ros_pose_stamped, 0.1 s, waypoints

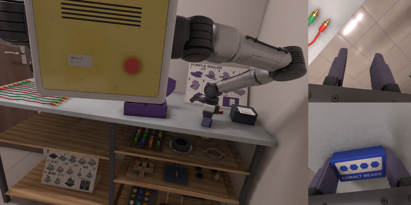R 357 -463 18, 0 0 -100, 89 -46 0, 74. L 372 344 161, 7 -16 -98, -92 -39 0, 40. Base. Camera -493 -80 415, 93 -10 -34, -7 -99 10
right_pose: {position: {x: 0.3570, y: -0.4626, z: 0.0181}, orientation: {x: -0.855, y: -0.518, z: 0.000, w: 0.002}}
right_gripper: {position: 0.0739}
left_pose: {position: {x: 0.3722, y: 0.3436, z: 0.1607}, orientation: {x: 0.830, y: -0.551, z: 0.074, w: 0.049}}
left_gripper: {position: 0.0401}
base: {forward: 0.0000, left: 0.0000, turn_left: 0.000}

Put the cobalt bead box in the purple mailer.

right_pose: {position: {x: 0.3542, y: -0.4682, z: 0.0521}, orientation: {x: -0.855, y: -0.519, z: 0.001, w: 0.002}}
right_gripper: {position: 0.0715}
left_pose: {position: {x: 0.3710, y: 0.3443, z: 0.1605}, orientation: {x: 0.832, y: -0.548, z: 0.074, w: 0.047}}
base: {forward: -0.0002, left: 0.0000, turn_left: 0.000}
